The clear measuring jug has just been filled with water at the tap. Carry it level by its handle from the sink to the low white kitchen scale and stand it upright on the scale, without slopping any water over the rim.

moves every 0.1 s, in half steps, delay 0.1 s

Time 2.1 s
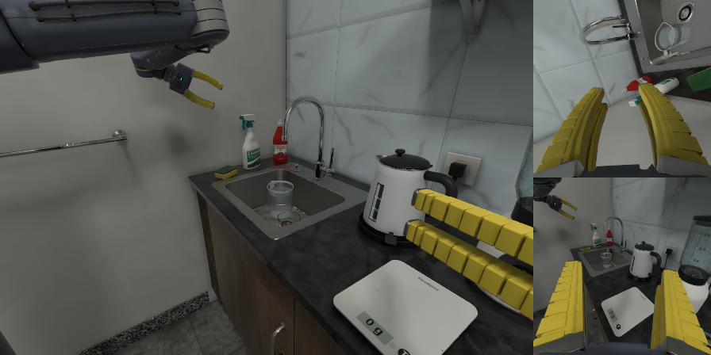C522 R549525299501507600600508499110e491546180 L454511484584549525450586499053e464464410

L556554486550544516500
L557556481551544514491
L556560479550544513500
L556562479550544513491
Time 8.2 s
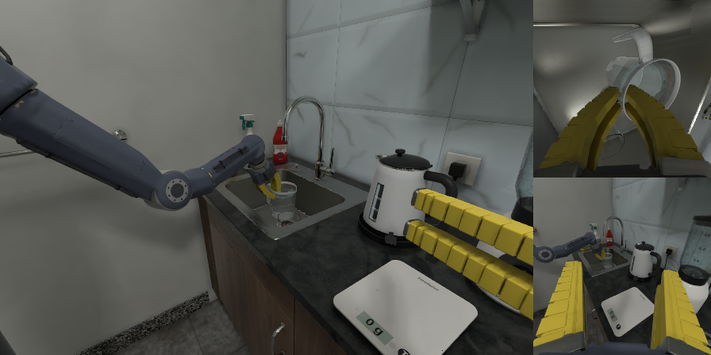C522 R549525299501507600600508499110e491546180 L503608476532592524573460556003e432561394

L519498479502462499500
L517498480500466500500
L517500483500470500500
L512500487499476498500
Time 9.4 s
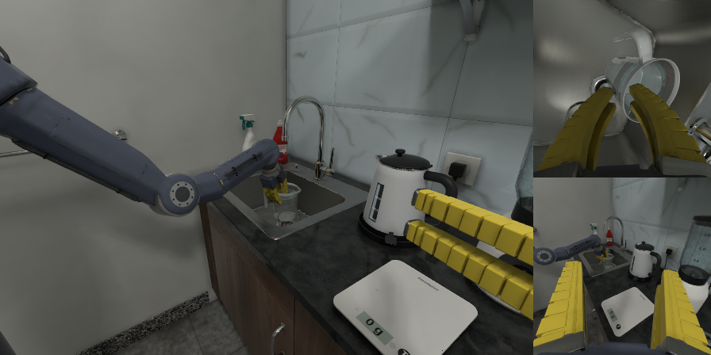C522 R549525299501507600600508499110e491546180 L508608471522591535548459578025e440560384

L496488495
L495474491
L492460488
L489458491501502502500
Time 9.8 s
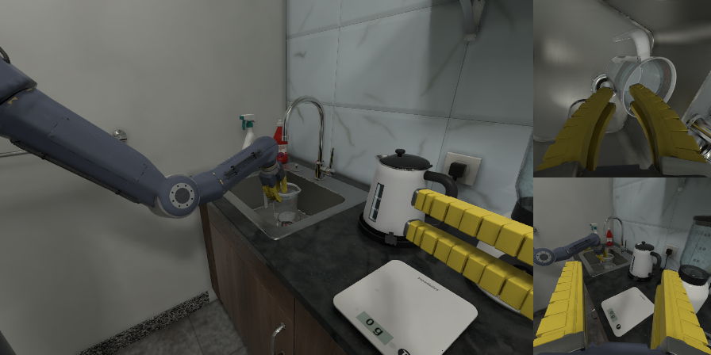C522 R549525299501507600600508499110e491546180 L507605469522591535548459578025e440560383

L489468493503506503500
L490484498504510505500
L487494503508518506500
L482498507512524508500
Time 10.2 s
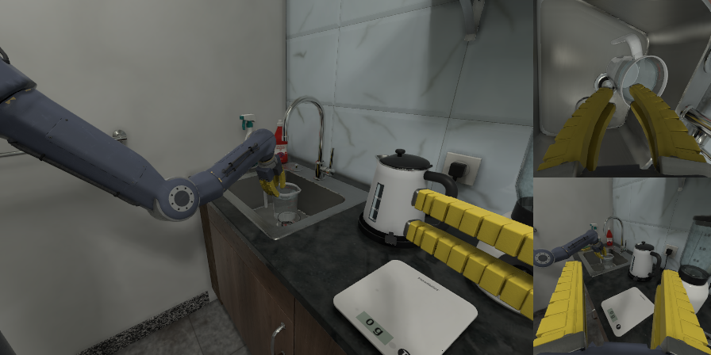C522 R549525299501507600600508499110e491546180 L505599468522591536553458574025e441561380

L479498510515530508500
L481496508516532510500
L479498510515534511500
L482500507515534511500
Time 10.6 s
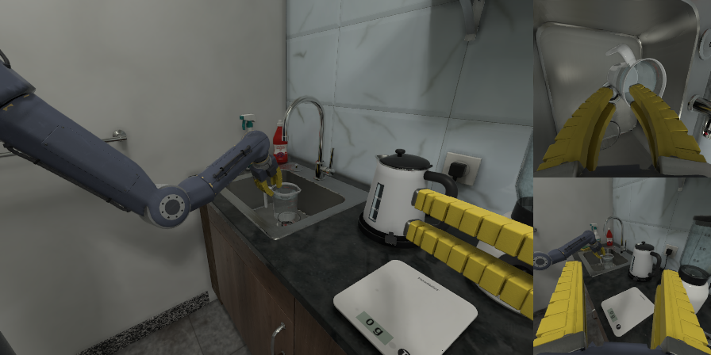C522 R549525299501507600600508499110e491546180 L501598470524588541570455556025e434565381

L482500507516534510500
L484502506515534508500
L484502509513534510500
L485504507515534511500
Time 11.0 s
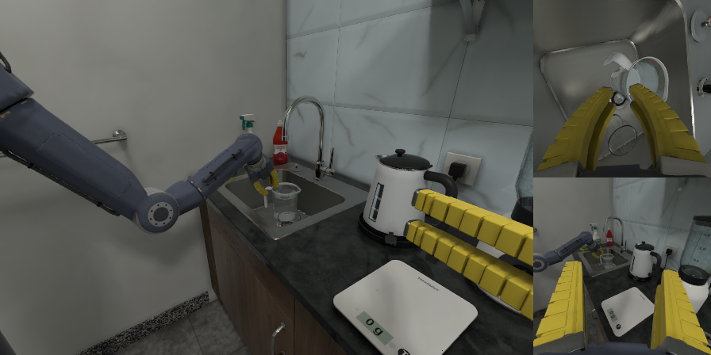C522 R549525299501507600600508499110e491546180 L498598471528586544584456532025e425570384

L485502507516534510500e458516515
L484504506515534508500
L484506509513534510500
L483510511515534511500
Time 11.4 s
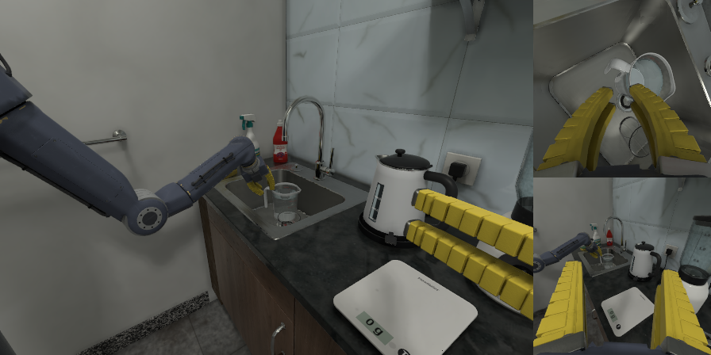C522 R549525299501507600600508499110e491546180 L495599473532583546591460508025e416573388

L485512513515532511500
L483516514515534508500
L484518519515534508500
L483524520513534510500
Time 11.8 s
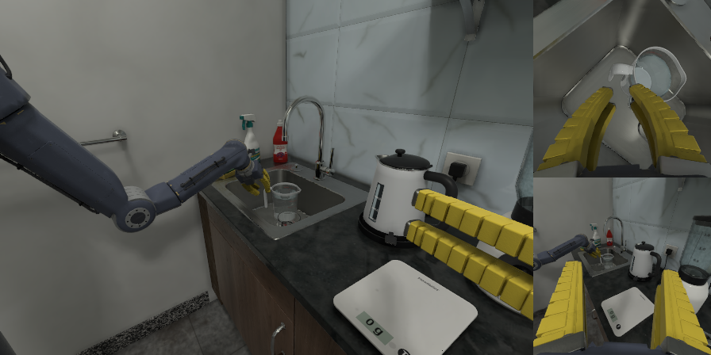C522 R549525299501507600600508499110e491546180 L491602476537580546593470478025e405575395

L485526523513532510500
L484528524512528508500
L487524519510520505500
L492516512505514503500
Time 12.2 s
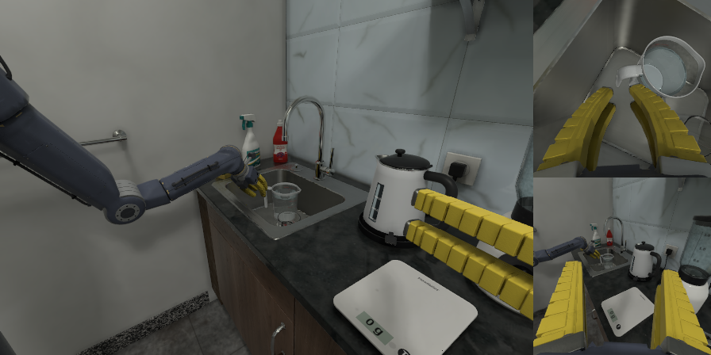C522 R549525299501507600600508499110e491546180 L488607480541579546588478458025e395573403

L497506505
hold
hold
hold
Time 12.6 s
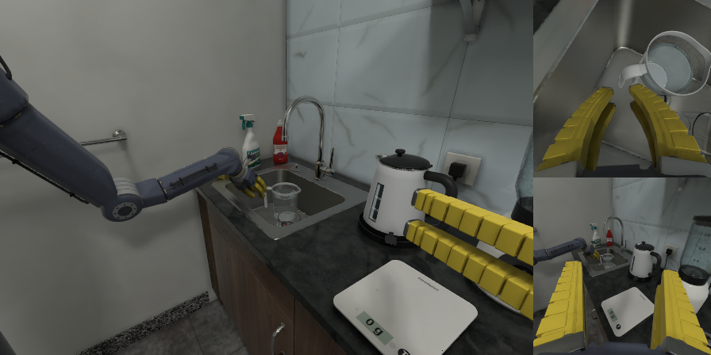C522 R549525299501507600600508499110e491546180 L487609481543578545586481452025e392573405

L505510506e509500498
L512520511e514496501
L520534520500502500500e521490509
L523542525
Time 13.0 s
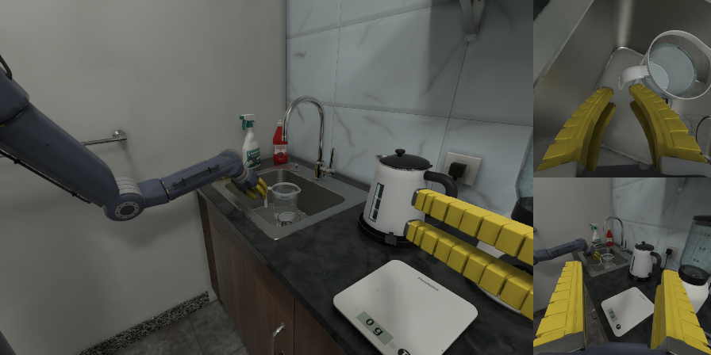C522 R549525299501507600600508499110e491546180 L488611483543578545586480452025e394572405

L522546526
L519540526
L514538525
L512536524
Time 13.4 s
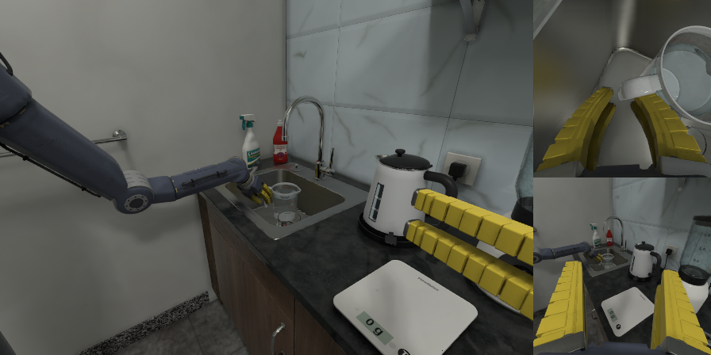C522 R549525299501507600600508499110e491546180 L493621489543579544585481452025e399569409

L511530519
L507522515
L504512507
hold
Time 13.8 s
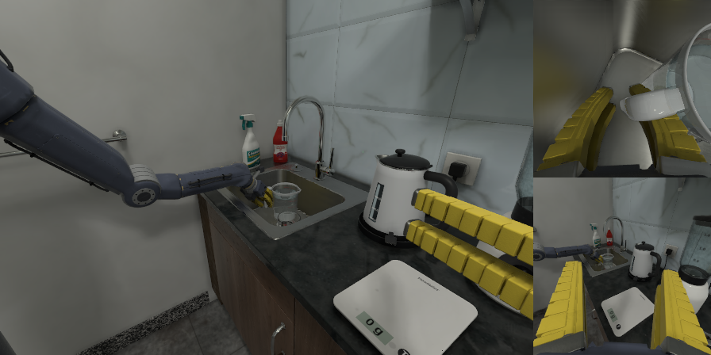C522 R549525299501507600600508499110e491546180 L495626492543578544585480452025e404565412

hold
L500498500500500500475
hold
hold
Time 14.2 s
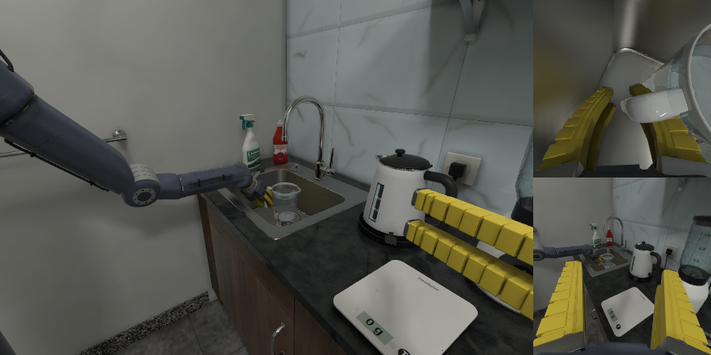C522 R549525299501507600600508499110e491546180 L495627492543578544585481451025e404565412

hold
hold
hold
hold
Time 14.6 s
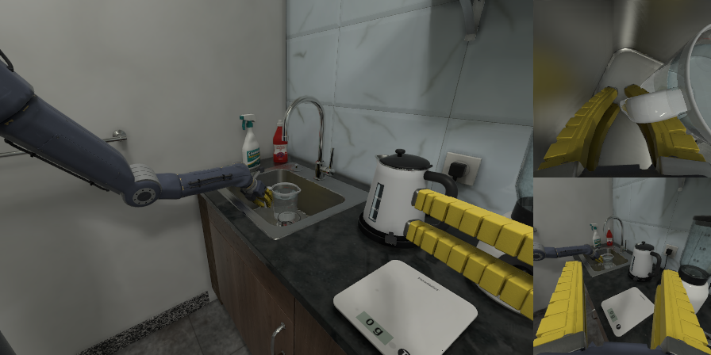C522 R549525299501507600600508499110e491546180 L495626492543578544585480452009e404565412

hold
hold
L500502500499500496500
L500500500499498493500
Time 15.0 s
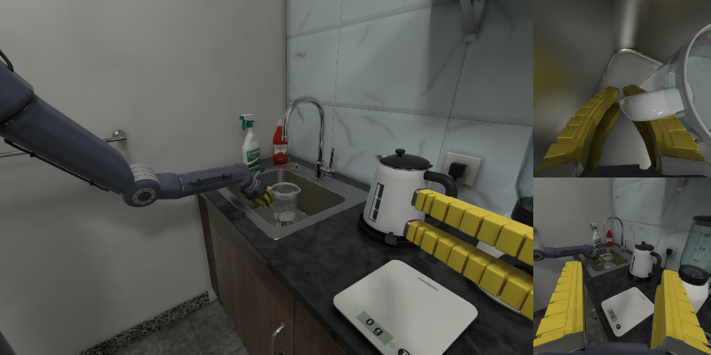C522 R549525299501507600600508499110e491546180 L495626492543579545585481451006e404565412

L500498500497496487500
L500492500496494483500
L501488502495492478500
L504482502493490477500
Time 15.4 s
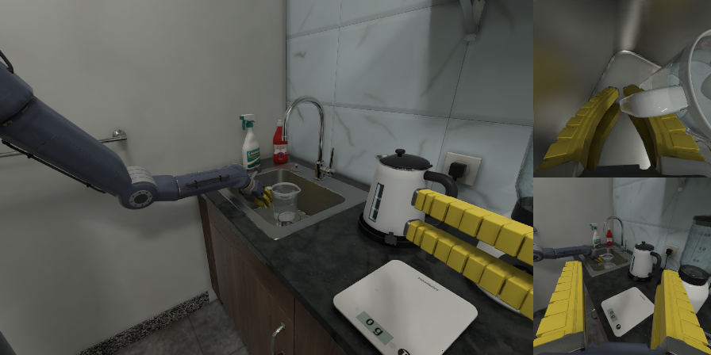C522 R549525299501507600600508499110e491546180 L495626492549575545585472454006e402566411

L503480500493492480500
L501476502496494483500
L502464499497496487500e488510492
L502454499497498490500e489508493
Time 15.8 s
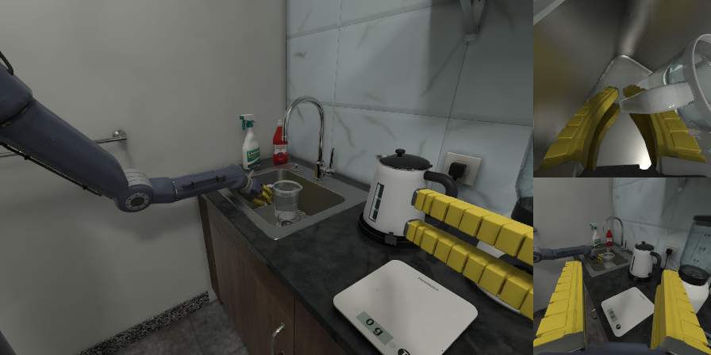C522 R549525299501507600600508499110e491546180 L495624493553572545584464459008e399568410

L500454497
L499464498
hold
L500490500
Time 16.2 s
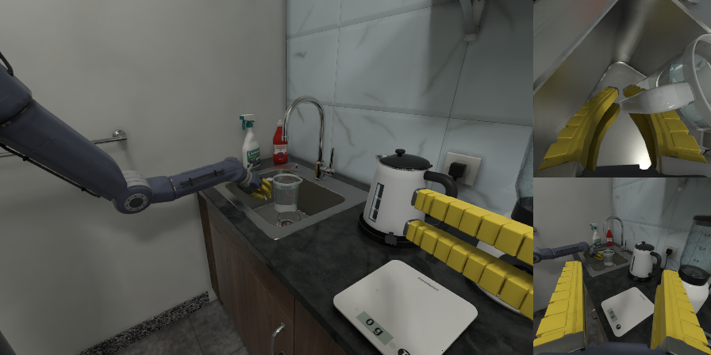C522 R549525299501507600600508499110e491546180 L495616492554571545583462460008e398569409

hold
L500492497498500491500
L499494498497500490500
L499494498
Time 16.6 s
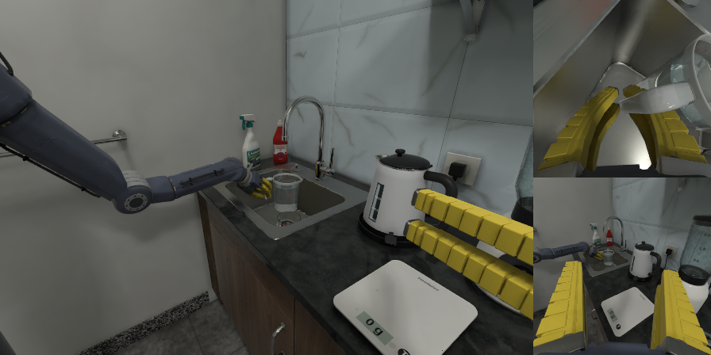C522 R549525299501507600600508499110e491546180 L495616493554571545583462460008e398569409

hold
L500494497498500491500
hold
L499490496
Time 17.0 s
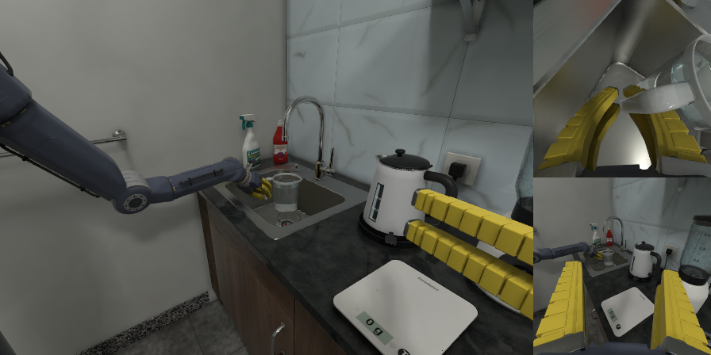C522 R549525299501507600600508499110e491546180 L495616492556570545583460460008e398569409

L499482493
L500470487
L499456477500498494500
L499440464
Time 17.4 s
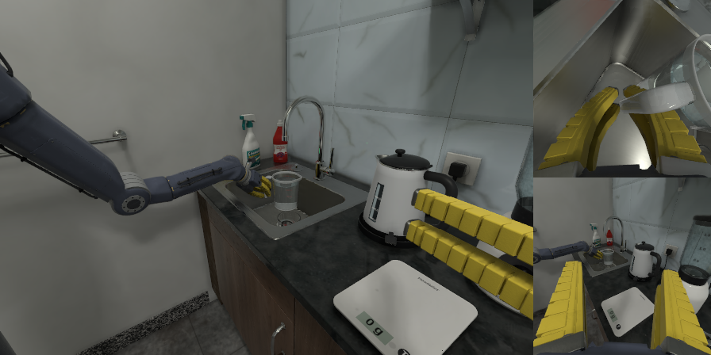C522 R549525299501507600600508499110e491546180 L495612491556570545583460460008e396570408

L500428450499502493500e491520471
L499420440499504493500e490520469
L497418429498506494500
L497424419498510494500
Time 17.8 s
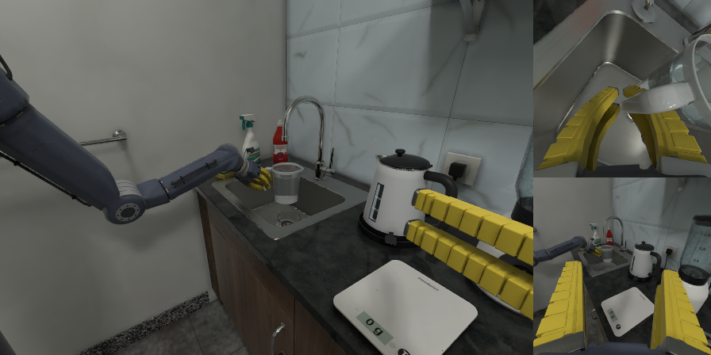C522 R549525299501507600600508499110e491546180 L495600482556569546582461459008e394573403

L499432412496514493500e485518473
L501442405496518493500e488518471
L501450402498520494500
L506458398498522494500
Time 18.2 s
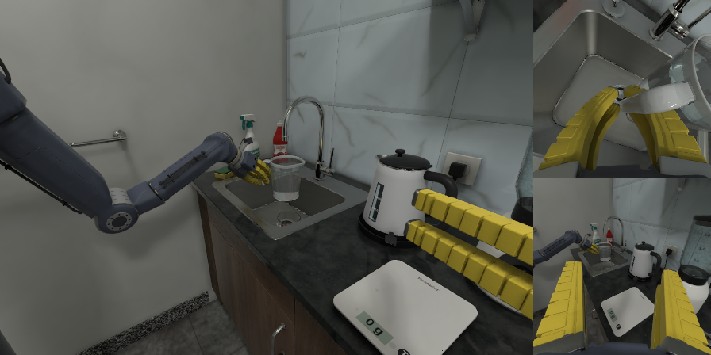C522 R549525299501507600600508499110e491546180 L494585462561569539577461450008e391577397

L513462397496524493500e495512478
L520466397495524494500e505510478
L528472397495526494500e512506480
L537478398496526495500e519504482
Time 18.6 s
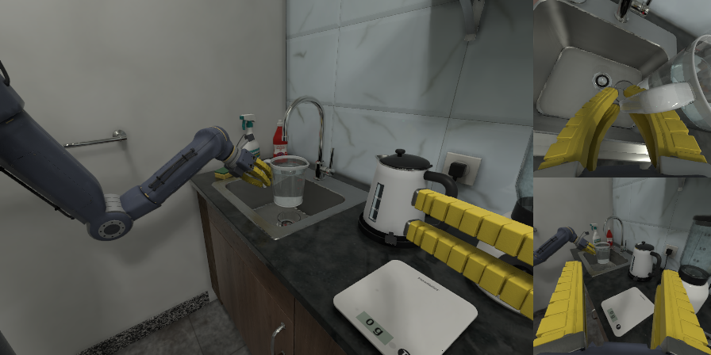C522 R549525299501507600600508499110e491546180 L497578442566569529568461437008e389579393

L544482400495526494500e527502482
L551486402495526494500e531500481
L555488407495524494500e537498482
L559492406495522494500e543498479
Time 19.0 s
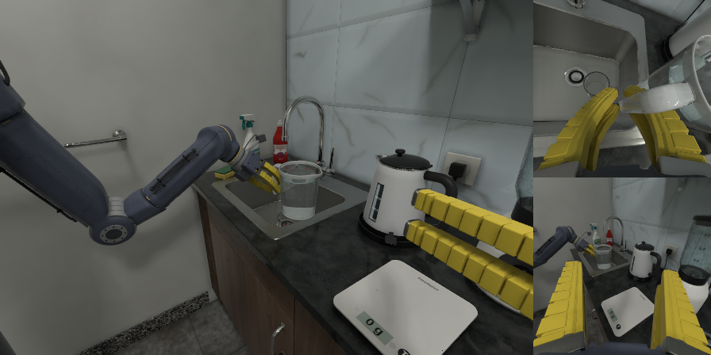C522 R549525299501507600600508499110e491546180 L507575422571569517555462426008e394580389

L559494408495520494500e545496475
L559494411495518494500e548496473
L560494413493516495500e549494471
L561494411493514495500e551492467
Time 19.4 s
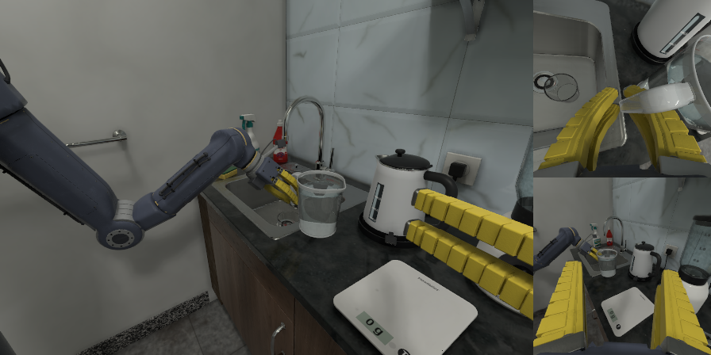C522 R549525299501507600600508499110e491546180 L519575403572569507544462419008e404580383

L561496414493512495500e553492463
L561496414495510494500e550490460
L561496414495510494500e551488462
L561496414493512495500e551486465
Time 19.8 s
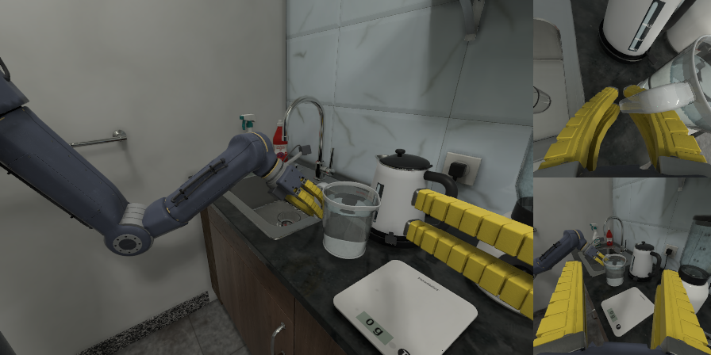C522 R549525299501507600600508499110e491546180 L533575385573569502538462415008e415578375

L562496416493512495500e552482469
L562496419493514495500e552478472
L561496420493516495500
L553494426492516496500
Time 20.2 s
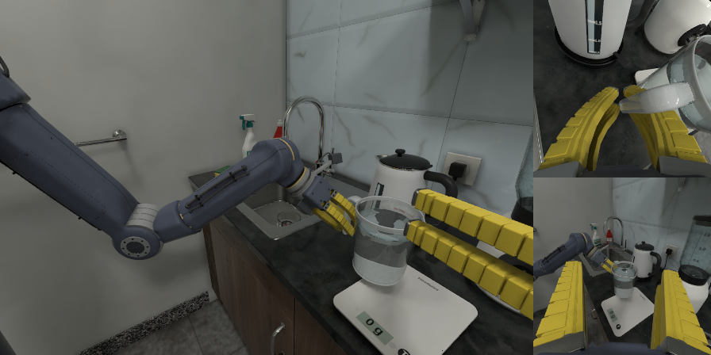C522 R549525299501507600600508499110e491546180 L547576368572569495530463412008e425575368

L542492441492514496500
L532494457492510496500
L519494473493506495500e521488490
L510494487493504495500
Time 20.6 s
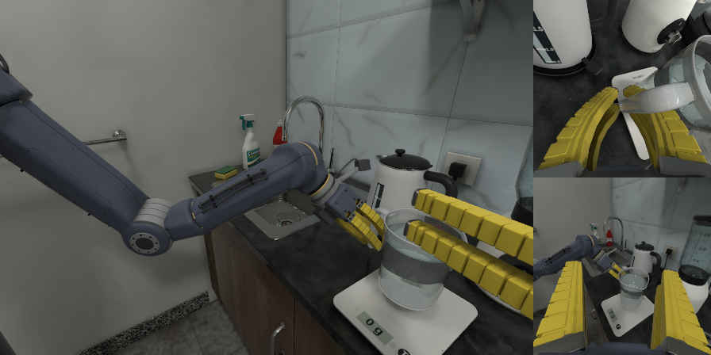C522 R549525299501507600600508499110e491546180 L555576356572569489522462410008e433570366

L502494493492502496500
hold
L497494500492500499500
hold
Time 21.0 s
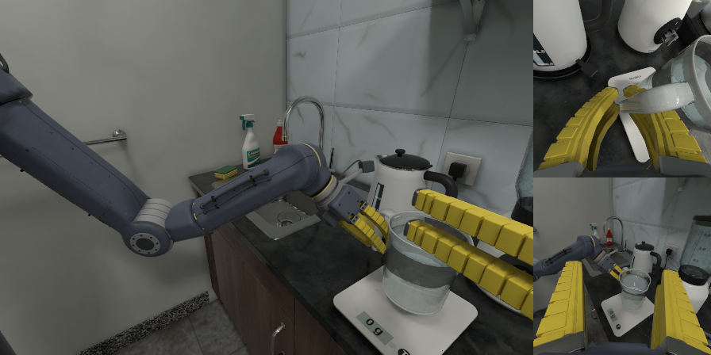C522 R549525299501507600600508499110e491546180 L556576355572568487520462410008e434570365

L498494501492500499500
hold
hold
L499500498
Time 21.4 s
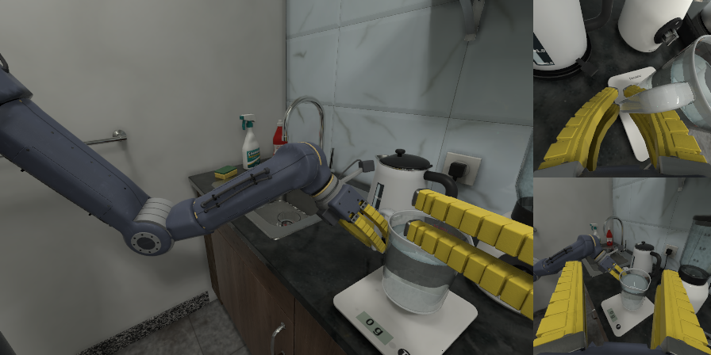C522 R549525299501507600600508499110e491546180 L556576355571569487521461410008e435569365

L499508498
L497516500493500498500
L497518500
L499516498
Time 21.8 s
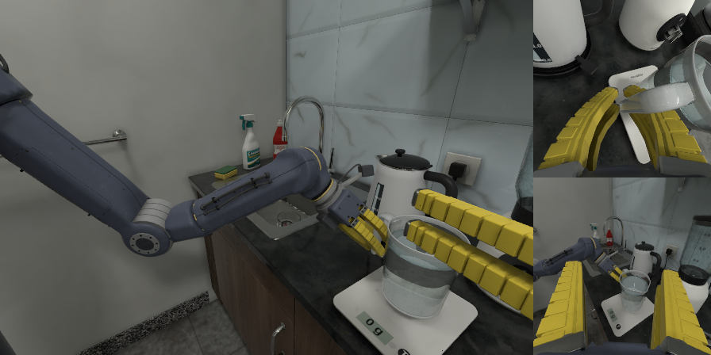C522 R549525299501507600600508499110e491546180 L556578355571569487521461410008e434570365

L499510498
L497502500492500496500
hold
hold
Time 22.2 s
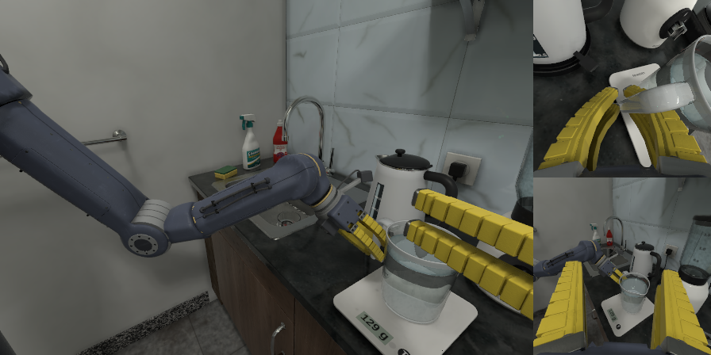C522 R549525299501507600600508499110e491546180 L556582355572568486521460411008e433571365

hold
L500500500501500502519
hold
hold
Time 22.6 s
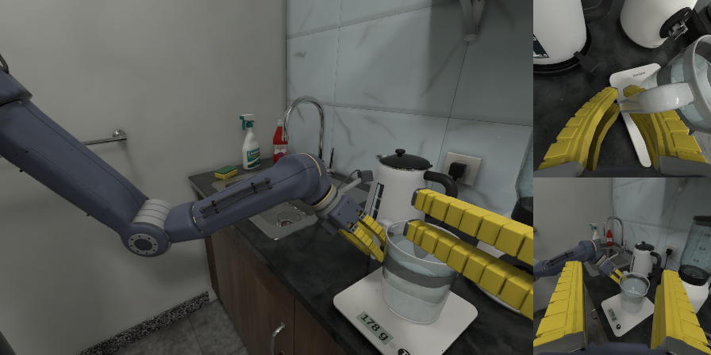C522 R549525299501507600600508499110e491546180 L556581355571569487521462410008e433570365

hold
hold
hold
L497502500
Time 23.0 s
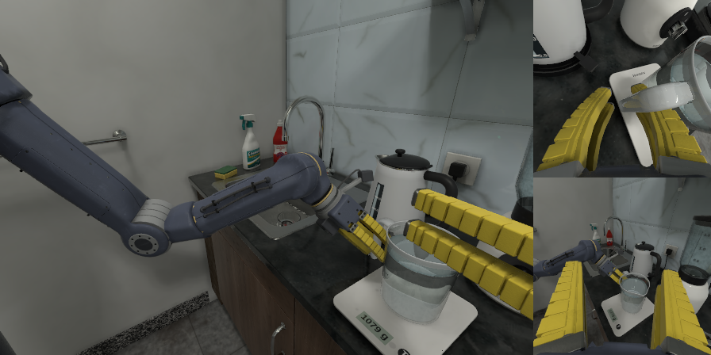C522 R549525299501507600600508499110e491546180 L556581355571569487521461411031e433570365

L488498495
L475492489e483514486
L457484484e472520482
L445472484e466522484
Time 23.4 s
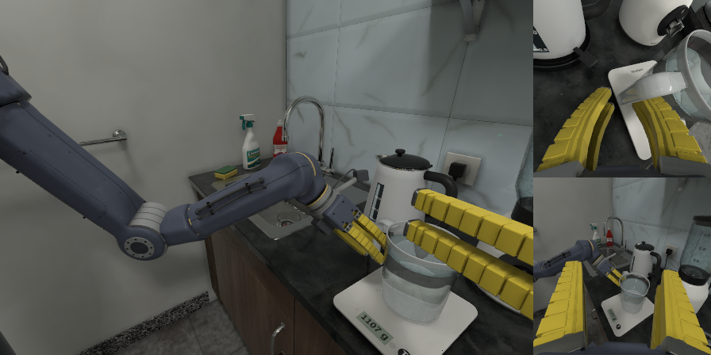C522 R549525299501507600600508499110e491546180 L553580354571569486521460411031e431572364

L434454490e468520487
L433436499e478514490
L444424508e495504494
L458422512e512494498
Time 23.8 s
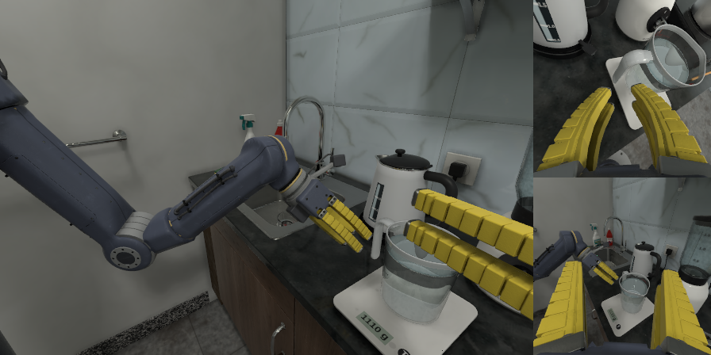C522 R549525299501507600600508499110e491546180 L539569352572568486521460411031e425576361

L472438510e517492499
L482460507e513492500
L493482504e507496499
hold
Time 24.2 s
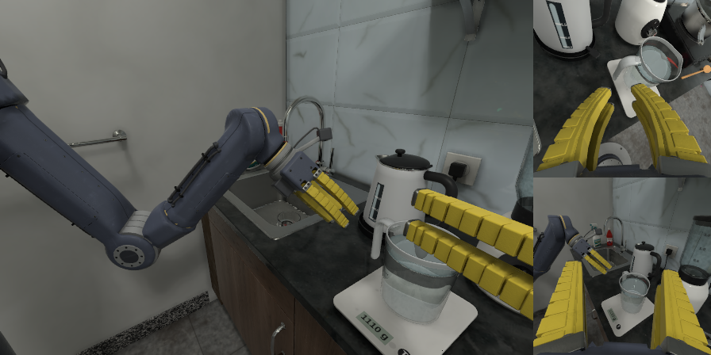C522 R549525299501507600600508499110e491546180 L534559354572568486521460411031e427575361

hold
hold
hold
L500498500
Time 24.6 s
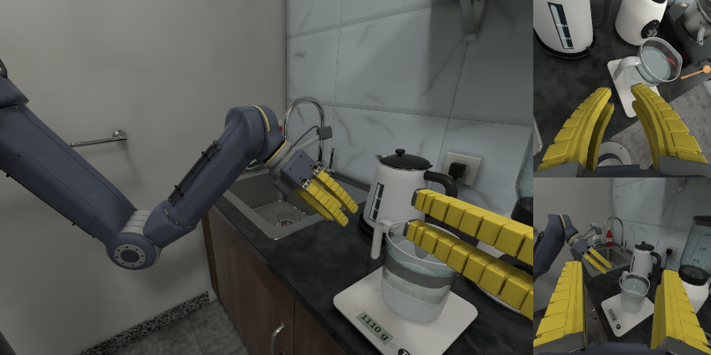C522 R549525299501507600600508499110e491546180 L534558354571569486521460411031e427575361

hold
hold
hold
hold
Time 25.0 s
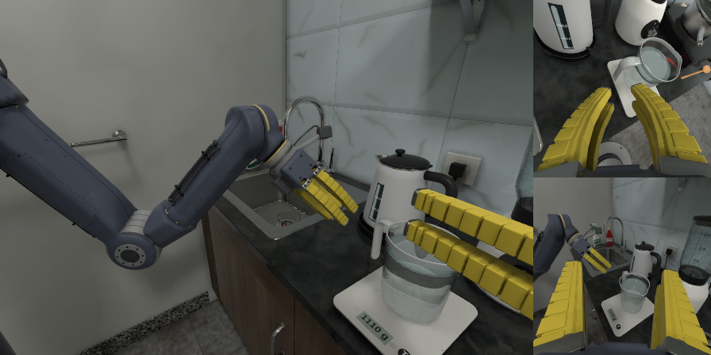C522 R549525299501507600600508499110e491546180 L534558354571569486521460411031e427575361

hold
hold
hold
hold
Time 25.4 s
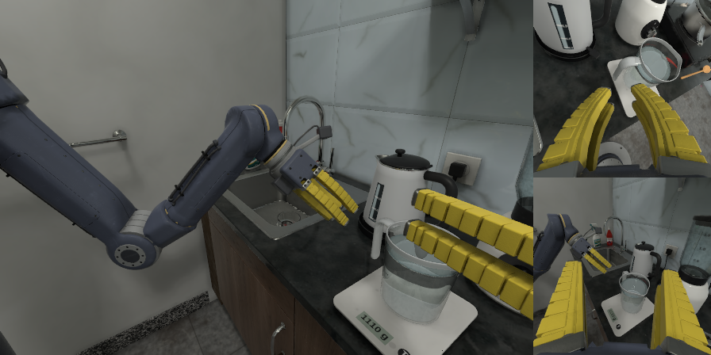C522 R549525299501507600600508499110e491546180 L534558354571569486521460411031e427575361

hold
hold
hold
hold
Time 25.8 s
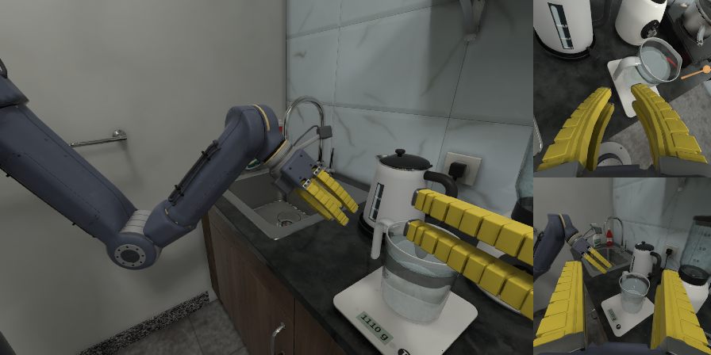C522 R549525299501507600600508499110e491546180 L534558354571569486521460411031e427575361

done
